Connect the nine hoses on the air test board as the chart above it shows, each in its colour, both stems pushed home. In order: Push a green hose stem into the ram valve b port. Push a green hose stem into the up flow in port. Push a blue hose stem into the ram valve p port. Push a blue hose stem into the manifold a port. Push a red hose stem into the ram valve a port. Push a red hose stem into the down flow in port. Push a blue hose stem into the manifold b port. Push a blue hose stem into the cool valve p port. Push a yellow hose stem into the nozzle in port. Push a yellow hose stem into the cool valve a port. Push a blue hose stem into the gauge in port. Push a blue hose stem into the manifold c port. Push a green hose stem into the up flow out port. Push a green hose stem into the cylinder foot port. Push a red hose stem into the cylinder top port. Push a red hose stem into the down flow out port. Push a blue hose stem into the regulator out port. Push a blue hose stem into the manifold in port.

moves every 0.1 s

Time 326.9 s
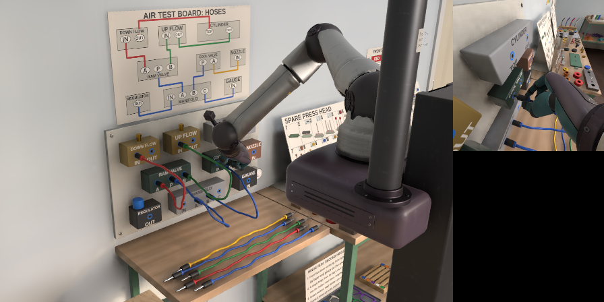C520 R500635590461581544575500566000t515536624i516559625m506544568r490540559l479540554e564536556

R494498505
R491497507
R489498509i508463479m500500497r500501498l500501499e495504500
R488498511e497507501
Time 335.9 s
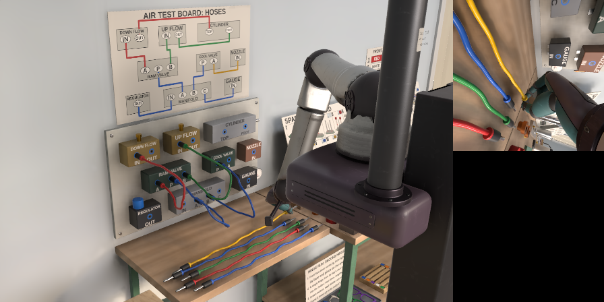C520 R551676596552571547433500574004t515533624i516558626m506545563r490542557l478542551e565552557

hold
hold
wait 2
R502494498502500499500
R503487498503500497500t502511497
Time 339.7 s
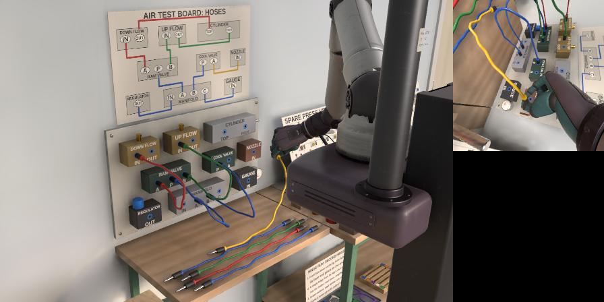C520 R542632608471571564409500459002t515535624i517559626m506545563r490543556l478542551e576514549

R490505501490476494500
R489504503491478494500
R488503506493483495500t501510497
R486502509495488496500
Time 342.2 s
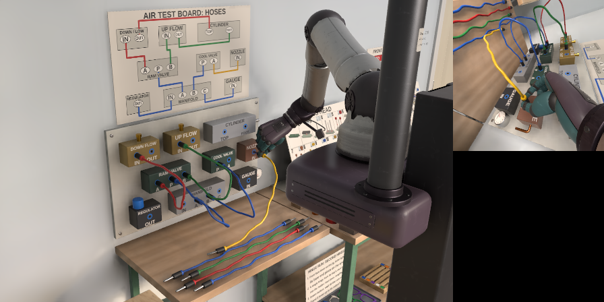C520 R531634616463583542425500434003t515534625i516559626m506545563r490543556l478542551e564527553

hold
hold
hold
hold
hold
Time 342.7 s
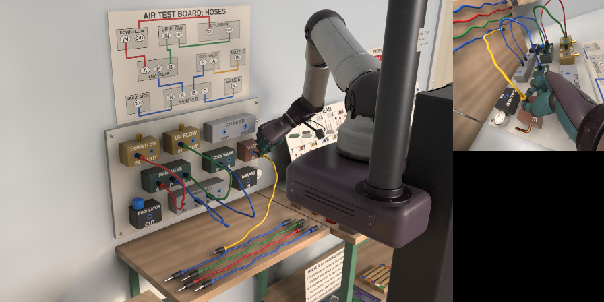C520 R531634616463583542425500434003t515534625i516559626m506545563r490543556l478542551e564527553

hold
hold
R500499499t501512496i501488496
R500499500t502517494i502483494r499500500
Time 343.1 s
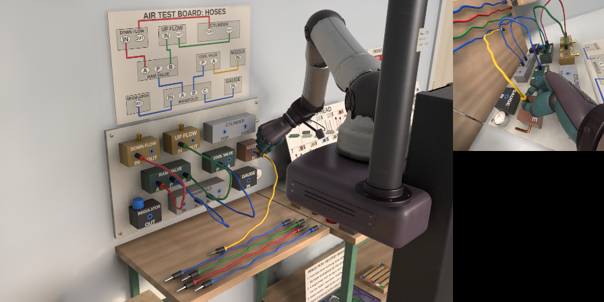C520 R531634616463583542425500434003t515534625i516559626m506545563r490543556l478542551e564527553

R498499502
R496499504i503482493
R495499506t502518493i503480492
R494498507
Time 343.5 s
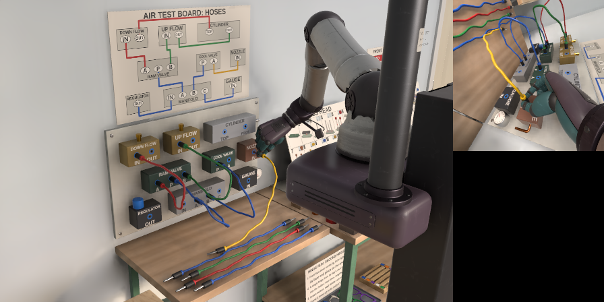C520 R531634617463583542425500434002t516535624i516559626m506545563r489543556l478542551e563528554

Rt502522491i504478490
Rt502525489i505474488
Rt503529487i506471486
Rt502531485i503468483
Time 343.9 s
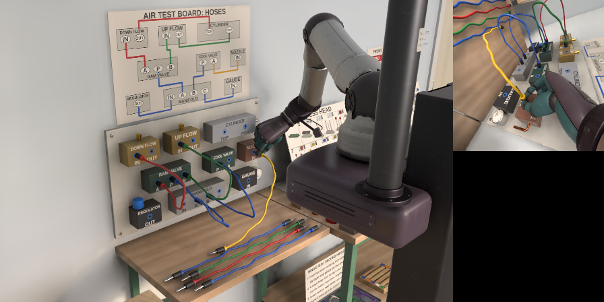C520 R530634618463583542425500434001t517536624i517558626m506545563r489543556l478542551e563529554

Rt503534483i506465481
Ri507466481
hold
hold
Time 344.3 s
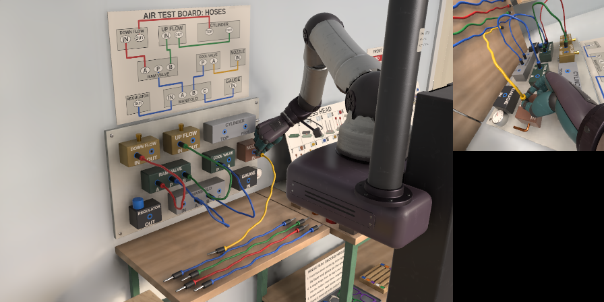C520 R529634618463583542425500434001t516536624i516558626m506545563r489543556l478542551e563529554

hold
Rt504532484i507467482
Rt502516494i503483493
Rt500499500i500501500
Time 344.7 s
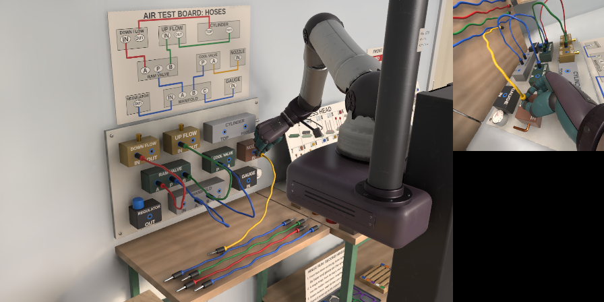C520 R529634618463583542425500434002t517535624i516559626m506545563r489543556l478542551e563529554

Rt500498500i500502500
Rt499496500i499504500
Rt499495500i499504499m500499503r500498502l500499502
Rt499495500i499504499r500499504l501498503
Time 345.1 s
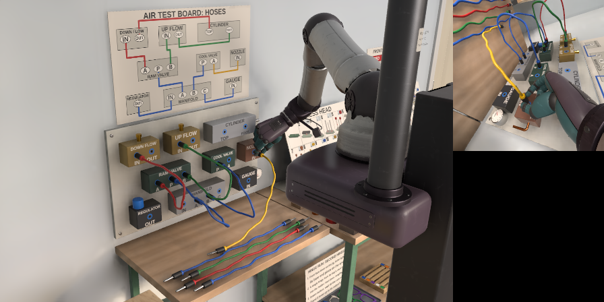C520 R529634619463583542425500434008t516531624i515563625m506545564r490542557l478541552e563529554

Rt499497500i499502500m500499507r500498507l501498506
Rt499499500m500500505l501499503
R501501498503500502500m500500503r500500504
R502502496507500506500i500499500m500500502r500500502l500500502
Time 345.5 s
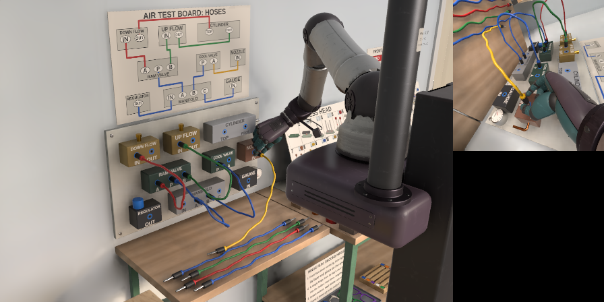C520 R529634619462582543425500434011t515529624i515565626m507544570r490541563l478540556e563529554

R503503494511500509500m500500502r500500502
R504503493513500512500
R503503493512500510500m500500502r500500502l501500502e521501502
Rm500500502e517501501
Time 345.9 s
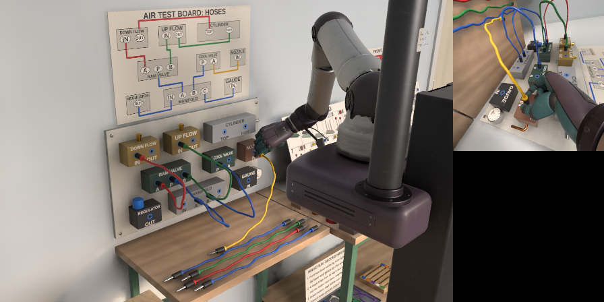C520 R530635617454571552425500434010t515529624i515565626m507544572r490541565l478539559e568528554

R501500497r500499501
Rm499500502
hold
hold
Rt500504500i501494500
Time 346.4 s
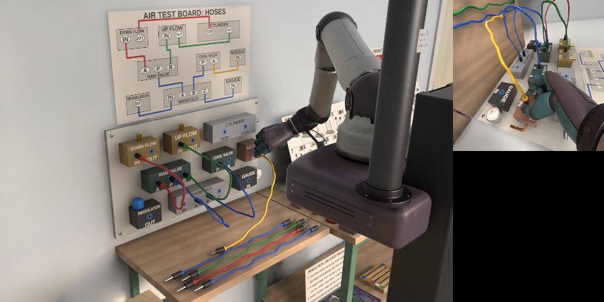C520 R530635617453570554425500434010t515529624i515564626m506543574r490540566l479539559e571528554

hold
Rt500504500i501494500
Rt500504500i500495500
Rt500501500i500497499
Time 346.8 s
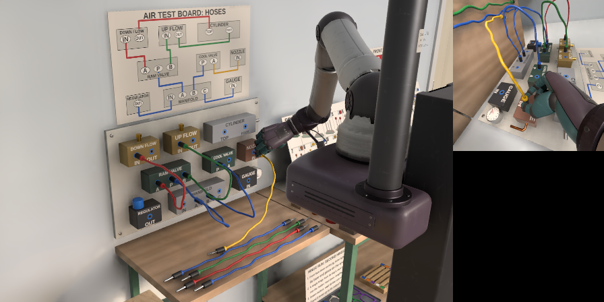C520 R530635617453570554425500434004t515532625i516559627m506544574r490540566l479539559e571528554

Rt502515495i503483493m500500498r500500498l500500499
Rt503529488i506470485m501500497r500500497l500500497
Rt505537481i508464479
Rm500500497r500500497l501501497
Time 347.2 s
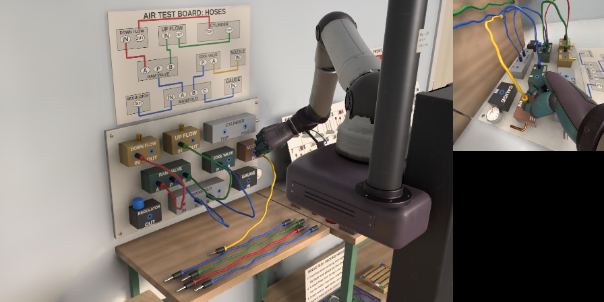C520 R530635617453570554425500434001t515534624i516557625m507544571r490540563l478539557e571528554

Rt505536481i508464479m500500497r500500497l501501498
Rt504532485i507467482m500500497l501501498
Rt503524490i505473488m500500497r500500497l500500498
R500499499t502516494i503481492m500500497l500500498
R499499501i503481493m500500497r500501497l500500498
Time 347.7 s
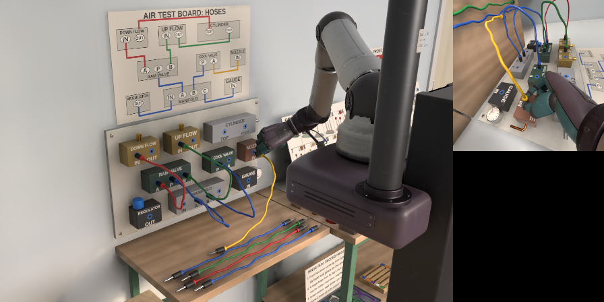C520 R530635617453570554425500434002t515534624i516558626m506544567r490540559l479540553e571528554

R498498504m500500497r500501497l500501498
R496498506m500500497l500501498
R494498509t502520492i504477490r500501498
R492498511t502524491i505474488m500501498
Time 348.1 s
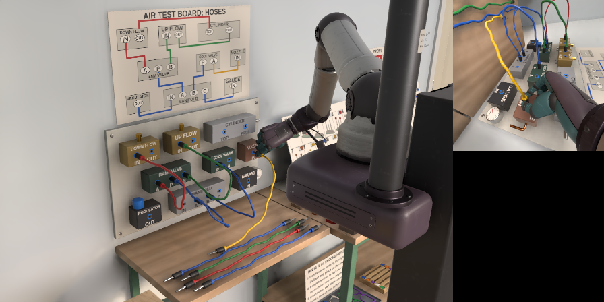C520 R530635618453570553425500434002t516535623i517558626m507544564r490541556l478541551e571529555

R490498513t502527488i506470485r500502499
R489499514501500501500t502530487i505467482
R488499514t502533484i506464479
R492501511t503534483i508463478
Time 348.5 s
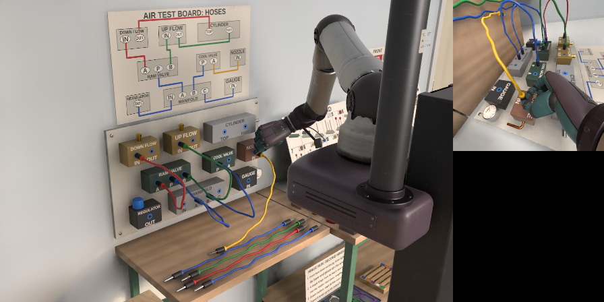C520 R528634620452570553425500433000t516537623i516557625m507545563r490543556l478541551e570530555

hold
hold
Rt505525486i507470481
Rt505524487i506470482
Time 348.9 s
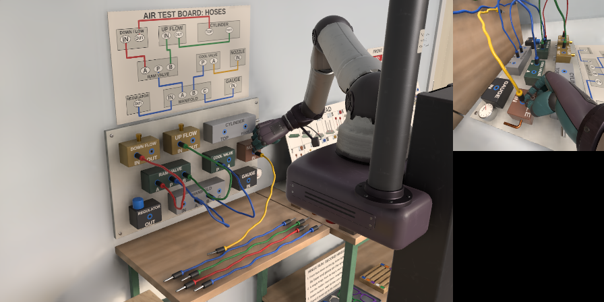C520 R526633622452569554426500433000t514546620i517553624m507545563r490543556l478541551e569531555

Rt505521489i506471483
Rt501494505i500500502m500498512r500498510l501498508
hold
Rt502496504i500501500
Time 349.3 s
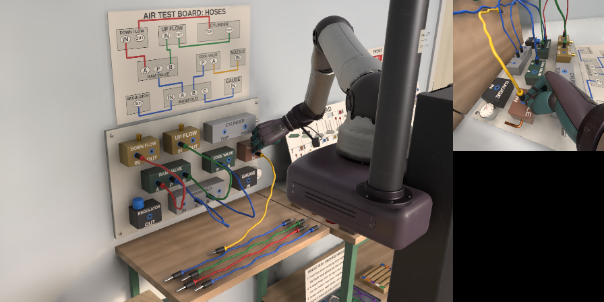C520 R526633622452569554425500433000t513547622i516557627m507543573r490540565l479539558e569531555

Rt502497502i501494498
Rt503505498i503481493m500501499r500500499
Rt503500499i502485495r500500499
Rt503491502i501496498m500500499r500499500
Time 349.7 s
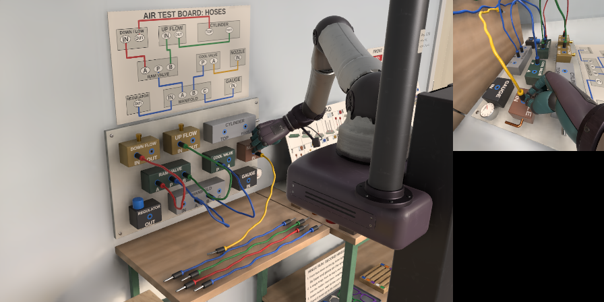C520 R527633622452569554425500433000t513547621i516556626m507544573r490541565l479539559e569531555

Rt502484503i499506499m500500501r500500501
Rt502482503i499508499
Rt503479504i499508500
Rt504478505i499506500
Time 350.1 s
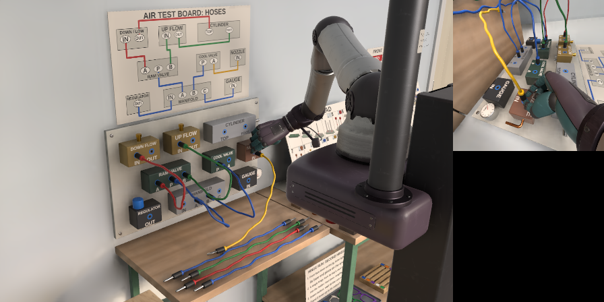C520 R527634622452569554425500434005t515534623i515563625m507544574r490540566l479539559e569531555

Rt504480504
Rt502489501
Rt500494500
Rt499503500i500502500
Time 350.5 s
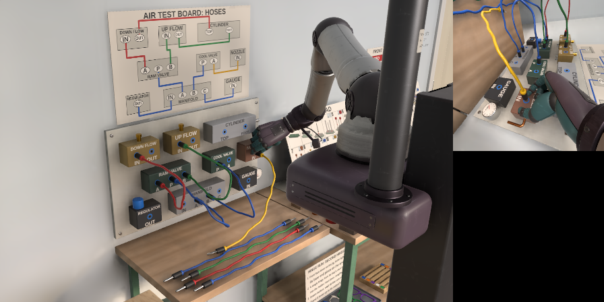C520 R527635622452569554425500433019t517520625i515564625m507544574r490540566l479539559e569532555

R499499498t499520496i502490497m500500498r500500499l500500499
R500499496t501534490i504477491m500500497r500500497l500500497
R502499494t502542482i506467484m500500497
R505500492t503528487i505473486m500500497r500500497
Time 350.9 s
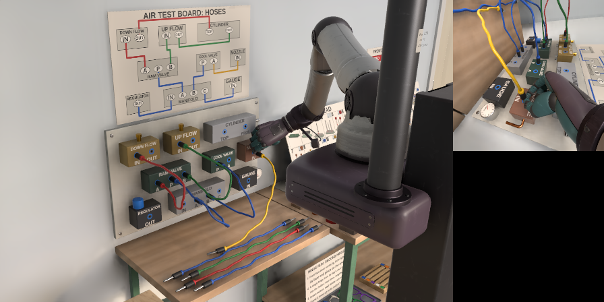C520 R526634622452569554425500434000t514545619i517552621m507544571r490540563l479540557e569531555

R507501490t503514494i503485493m500500497r500500497l501501498
R508503489t503505498i501492497m500500497l501501498
R509503487t502499501i500498500m500500497r500500497l501501498
R510503486t503495502i500500501m500500497r500500497l500500498
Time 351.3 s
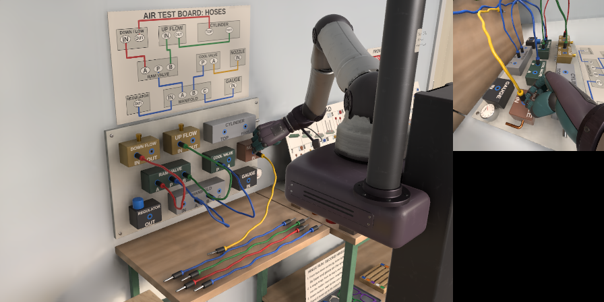C520 R527634621452569554425500434000t511543620i516555623m507544568r490540560l479541554e570530555

R511504486t503497502m500500497l500500498
R510504490t506498502i500499500m500500497r500501498l500500498
R505504494t505498502i500499500l500501499
Rt505498501i500501500m499500500r499501500l500500501
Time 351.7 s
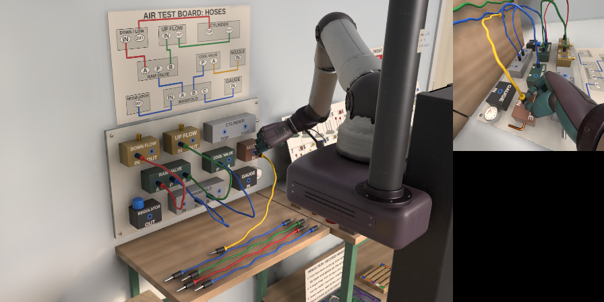C520 R529634618452569554425500434000t510538622i516558625m507544565r490541558l479541552e571529554

R502503497t505498501m500500503r499501502l500500502
Ri500501500m500500504r500500503l500499503
Rt504499501m500500504r500500503
Rr500499503l501499502
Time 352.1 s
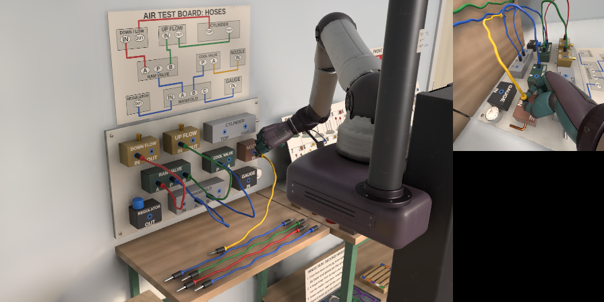C520 R530635618452569554425500434003t513534624i516560625m507544569r490541561l478540555e571529554

Ri500499500m500500502l501499502
Rt500505499i500497500m500500502r500500502
Rt500512496i501490497m500500501r500500501
Rt500513496i502489497m500500498r500501498l500501498
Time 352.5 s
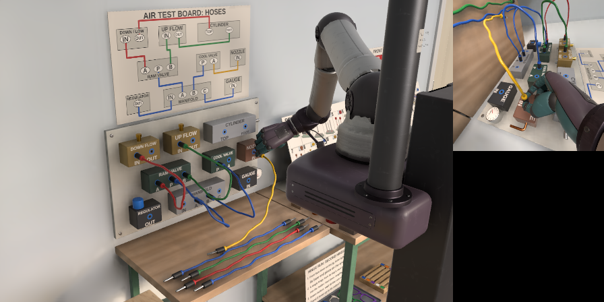C520 R530635618452569554425500434002t512535624i516560625m507544571r490541563l479539557e571529554

Rt501514496i502487496m500500497
Rt501515495i502486495m500500497r500500497
Rt502516495i503485495m500500497r500500497l500501498
Rt502517494i503484494m500500497l500501498
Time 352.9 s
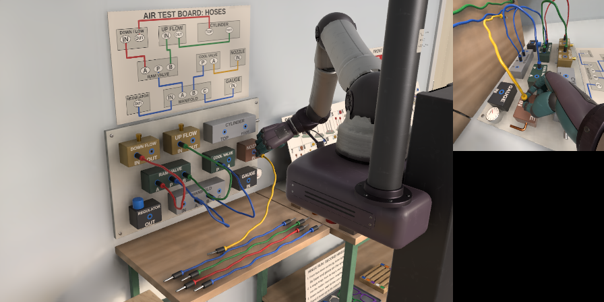C520 R530635618452569554425500434001t512535624i516559625m507544567r490541559l478541554e571529555

R499499501t502518494m500500497r500501497l500501498
R498498503t502519493i503482493l500501498
R497498505i503481492r500501499
R495498507t502520492i503480491
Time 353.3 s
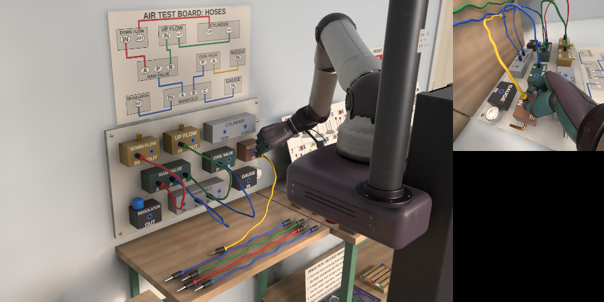C520 R530635618452569554425500434000t512536624i518559625m507544564r490542557l478542552e571529555

R493498509t501521492i501479491l501499501
R491499510t501521491i501478490m500500501r500500501
R490499511t502521491i502476489
R490499511t503522491i505475489
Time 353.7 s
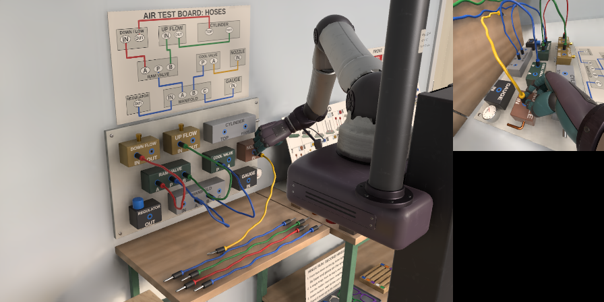C520 R527634620451569553426499433000t510549619i520554624m507544565r490542558l479541553e569530555

Rt508517493i500477489
Ri502481491
Rt509511495i504480490
Rt509512495i504479489
Rt505490507i498508502m499499509r500498508l500498507
